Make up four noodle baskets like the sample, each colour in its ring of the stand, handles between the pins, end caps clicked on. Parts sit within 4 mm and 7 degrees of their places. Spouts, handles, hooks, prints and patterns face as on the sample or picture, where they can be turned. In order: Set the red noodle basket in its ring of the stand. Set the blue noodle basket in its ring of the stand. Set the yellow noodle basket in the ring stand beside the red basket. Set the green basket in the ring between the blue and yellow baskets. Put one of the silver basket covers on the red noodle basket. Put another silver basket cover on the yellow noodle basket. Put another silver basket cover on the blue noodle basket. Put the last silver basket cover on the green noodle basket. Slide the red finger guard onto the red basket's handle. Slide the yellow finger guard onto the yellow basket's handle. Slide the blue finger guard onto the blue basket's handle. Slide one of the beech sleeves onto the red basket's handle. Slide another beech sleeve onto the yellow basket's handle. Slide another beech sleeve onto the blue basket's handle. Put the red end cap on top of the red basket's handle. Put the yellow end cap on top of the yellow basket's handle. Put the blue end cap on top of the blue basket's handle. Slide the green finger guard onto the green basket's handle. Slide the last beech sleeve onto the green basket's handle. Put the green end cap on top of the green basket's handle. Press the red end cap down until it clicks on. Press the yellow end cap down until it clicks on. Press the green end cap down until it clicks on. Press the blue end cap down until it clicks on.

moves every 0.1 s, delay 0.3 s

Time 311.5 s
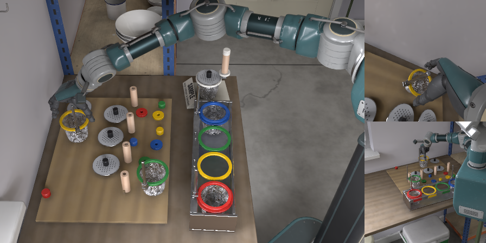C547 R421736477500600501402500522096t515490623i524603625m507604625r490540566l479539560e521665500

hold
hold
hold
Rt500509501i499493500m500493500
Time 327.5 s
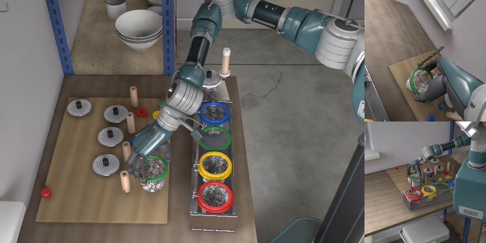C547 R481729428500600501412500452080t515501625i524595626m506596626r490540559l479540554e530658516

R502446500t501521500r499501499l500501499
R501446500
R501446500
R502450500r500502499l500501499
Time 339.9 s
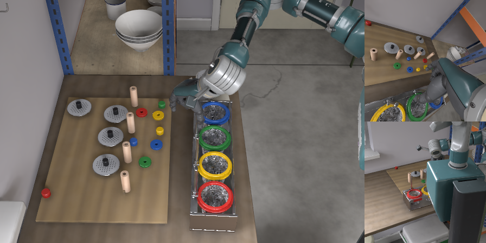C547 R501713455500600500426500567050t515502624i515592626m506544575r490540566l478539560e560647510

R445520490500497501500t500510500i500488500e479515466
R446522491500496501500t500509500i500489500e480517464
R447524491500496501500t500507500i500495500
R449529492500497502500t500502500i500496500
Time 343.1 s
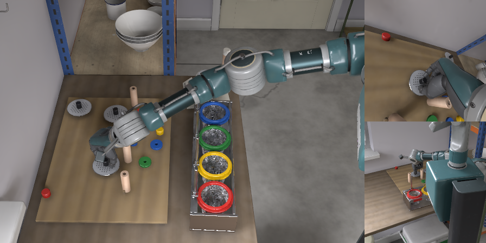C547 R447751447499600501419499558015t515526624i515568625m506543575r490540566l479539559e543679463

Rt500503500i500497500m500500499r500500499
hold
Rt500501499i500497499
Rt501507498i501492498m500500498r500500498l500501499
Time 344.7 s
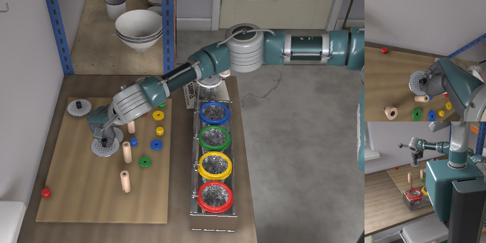C547 R449725446499600501419499559004t515533624i516560625m506544566r490540558l479540553e542669473

R546468483
R550474482500499499500
R553481481r500502499
R554485481
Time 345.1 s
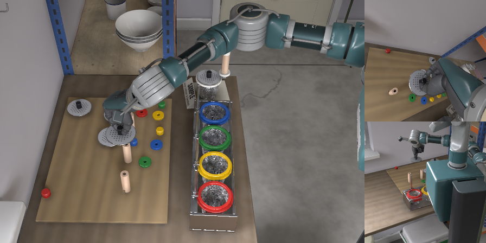C547 R466707440498600501419498559004t515533624i516560625m506545563r490541557l478541551e545659486

R555489481
R555492480
R555495479
R556497479
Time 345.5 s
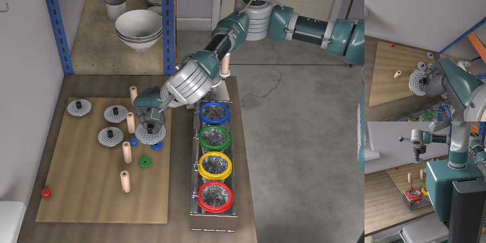C547 R487700433498600500419498558004t515533624i516560625m506545563r490543556l478541551e547657491

R556501478
R555505476501499498500
R550512474
R543521472e495437475
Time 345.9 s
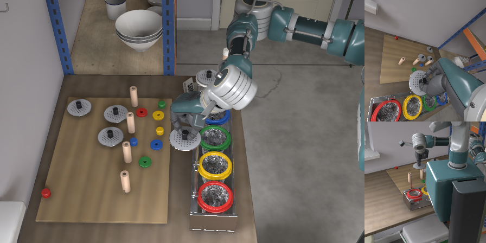C547 R508698425498600500419499558004t515533624i516560625m506545563r490543556l478541551e547659490

R531533473500500499500e498418465
R516542477e495459465
R505548479e491512473
R496546485e491529482
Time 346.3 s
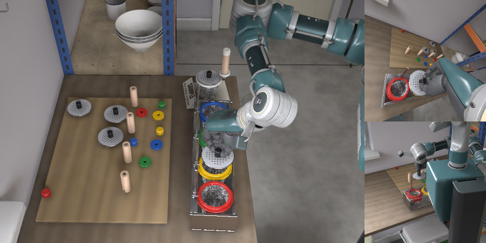C547 R525705414499600501418498557004t515533624i516560625m506545562r490543556l478541551e545641480

R494536492e495521488
R498523496
R500511498
hold
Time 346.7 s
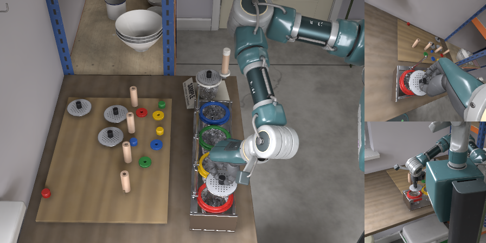C547 R525724408500600501418500557004t515533624i516560625m506545562r490543556l478541551e542648471

hold
hold
hold
hold
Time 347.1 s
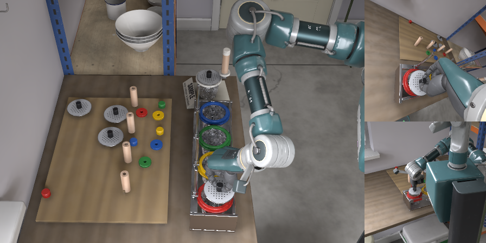C547 R525726408500600501418500557004t515533624i516560625m506545562r490543556l478541551e541649470

R497506499500499501500
R493512499500498501500
R494514499500498501500
R497510500e499513503
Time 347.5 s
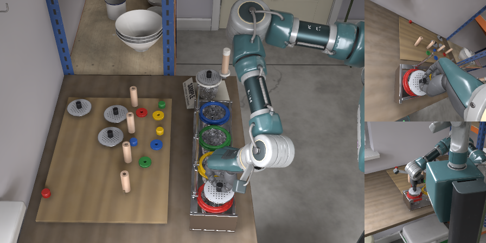C547 R524727408499600500418499557004t515533624i516560625m506545562r490543556l478541551e541650470

R501505499
hold
hold
hold
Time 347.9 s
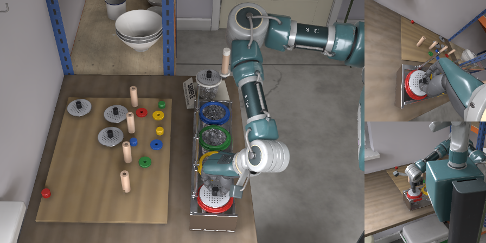C547 R522731408499600500417499555004t515533624i516560625m506545562r490543556l478541551e541654471

hold
hold
R500501500t500508498i501492498
Rt500503499i500497499
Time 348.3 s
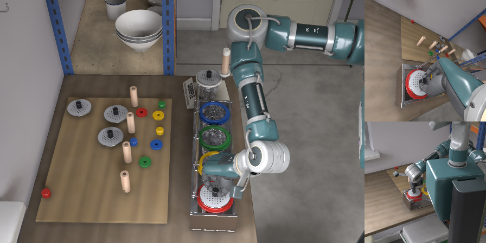C547 R522732408499600501417499555004t515533624i516560625m506545562r490543556l478541551e541654470

R501502500t500499500i500501500
R501501499t500499500i500501500
R501500499t500498500i500502500
R501497499t500498500i500502500
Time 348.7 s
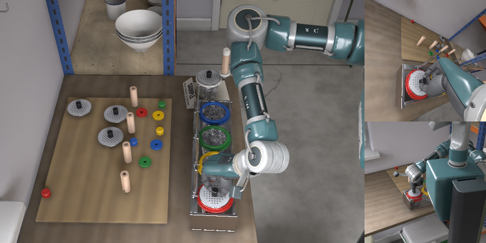C547 R522732408499600500417499555006t515532624i516561625m506545562r490543556l478541551e541654471

R501488499t501496500i500504500
R500477500t500497500m500500502r500499502l500499502
R495466505500499500500t500497500i500503500m500497504r500497503l501497503
R488462511500498500500i500502500m500499508r500499505l501499505e506474518
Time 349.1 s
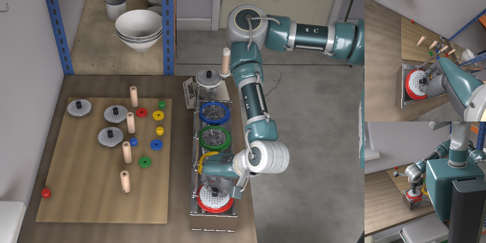C547 R522731408499600500417499555010t515529624i516564625m506545562r490543556l478541551e541654471

R477469521500496500500m500500507r500499503l500499503e510475529
R467482529500494500500m500500504r500500502l500500502e512484534
R461496535500494500500m500499503r500500502l500500502e513495537
R459503537500494500500m500500502r500500502e513499535
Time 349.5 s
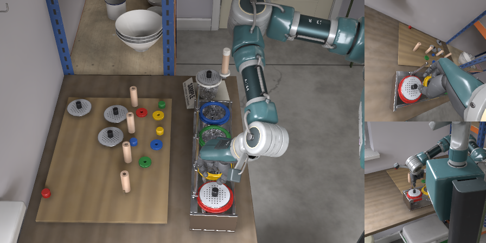C547 R517717412499600500415499553014t515526624i516567625m506543570r490541561l479539556e543644478

R459509537500493500500m500500502r500500502l501500502e512505530
R458510535500493500500m500501502r500500502e511506526
R459512535500493500500r500500502l500500502e510510523
R459513535500494500500r500500502e509509519
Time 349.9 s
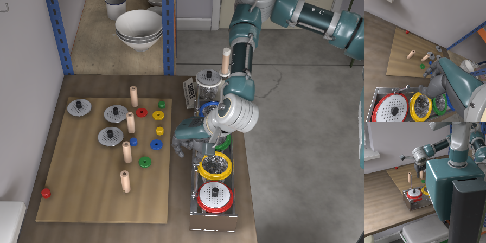C547 R501717427499600500411499545014t515526624i516567625m506543573r490541563l478539558e548643491

R460514535500494501500l500500501e507511515
R460515534500494501500r500499501e505513511
R460516534500493500500e503513507
R460517534500493500500
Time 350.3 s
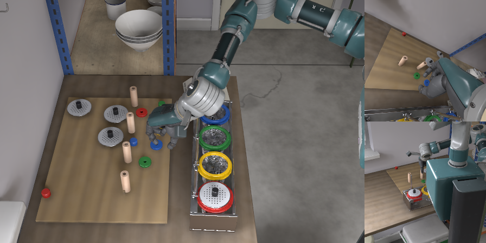C547 R484723442500600500407500537014t515526624i516567625m507543574r490541565l478539559e552647499

R460518534499494501500
R461519533499494501500
R461522533500494501500e493523490
R462523531500494500500e492522484
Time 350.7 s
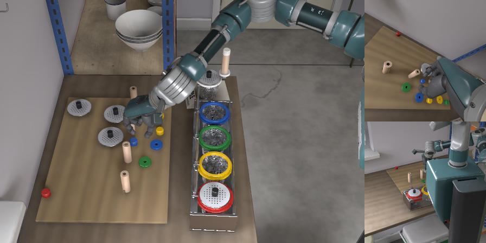C547 R468730457500600500404500528014t515526624i516567625m506543574r490540566l478539560e553653501

R466522527500495500500
R472519522500496501500
R482514514500497501500
R490508507
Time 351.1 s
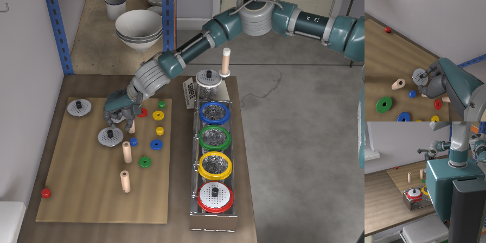C547 R453738471501600500402501520014t515526624i516567625m506543574r490540566l478539560e550661496

R496503502
hold
hold
R502499498500499500500
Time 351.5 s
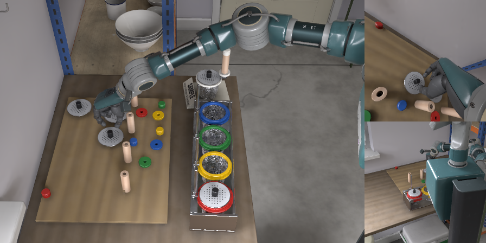C547 R447743476500600500401500517014t515526624i516567625m506543574r490540566l478539560e548667492

hold
R502499499500500500500
hold
hold
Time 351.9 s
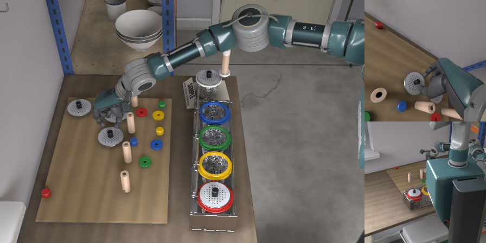C547 R447743476500600500401500516014t515526624i516567625m506543574r490540566l478539560e548667492

hold
hold
hold
R500499498
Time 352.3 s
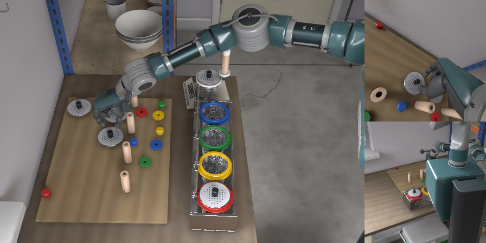C547 R447743476500600500401500517014t515526624i516567625m506543574r490540566l478539560e548667492

hold
R501499497
R502499498
hold
